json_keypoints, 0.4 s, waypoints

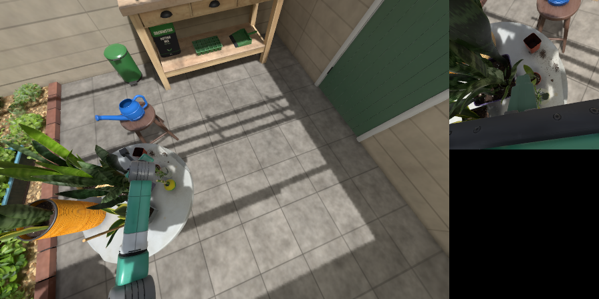R 422 413 848, 30 55 -78, 88 -47 1, 0. Camera 256 3 1527, 36 2 -93, 5 -100 0
{"arm": {"points": [385.8, 347.4, 941.6, 413.3, 418.1, 848.2, 430.9, 408.6, 848.3]}}

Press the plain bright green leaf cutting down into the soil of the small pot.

{"arm": {"points": [388.4, 346.4, 941.7, 415.9, 417.2, 848.2, 433.5, 407.7, 848.3]}}
